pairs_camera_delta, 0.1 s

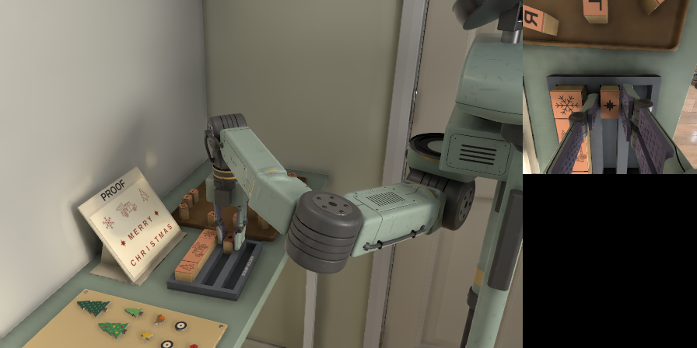R -68 138 1111, 0 91 42, 96 11 -24, 28. Base. Camera 633, 0 -91 -42

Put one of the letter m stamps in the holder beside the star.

position x=+0 y=-5 z=-2 rotation rx=+0.1 ry=+0.0 rz=+0.0 grip=+8 | base forward=+0 left=+0 turn_left=+0.0
